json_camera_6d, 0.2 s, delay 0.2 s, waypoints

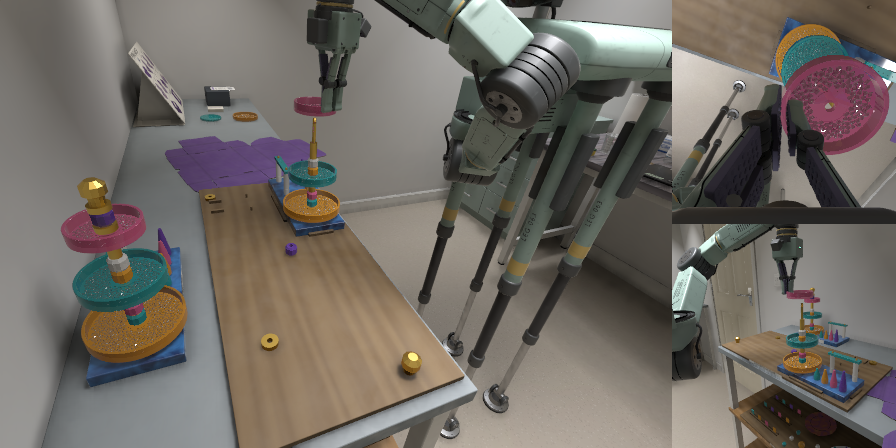R -13 -234 651, -7 85 53, -67 -43 60, 3. Base. Camera 450, 7 -84 -53
{"arm": {"position": [-0.013, -0.234, 0.651], "rotation": [-0.737, 0.310, -0.600, -0.672, -0.432, 0.602], "gripper": 0.003}, "base": [0.000, 0.000, 0.000]}

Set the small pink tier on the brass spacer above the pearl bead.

{"arm": {"position": [-0.015, -0.234, 0.667], "rotation": [-0.738, 0.313, -0.598, -0.671, -0.435, 0.600], "gripper": 0.000}, "base": [0.000, 0.000, 0.000]}
